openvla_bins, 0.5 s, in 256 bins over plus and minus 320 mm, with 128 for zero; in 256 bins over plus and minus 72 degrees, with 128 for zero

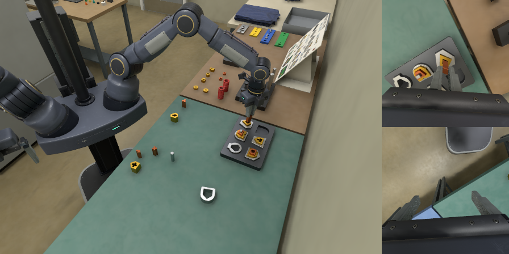R -506 117 675, 1 69 73, 83 -40 38, 110. L 258 -60 1035, 0 69 72, 89 -33 31, 12. Base. Camera 807, -1 -69 -72

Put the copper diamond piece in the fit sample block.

128 128 128 128 128 128 255 128 131 130 128 128 128 1 128 128 128
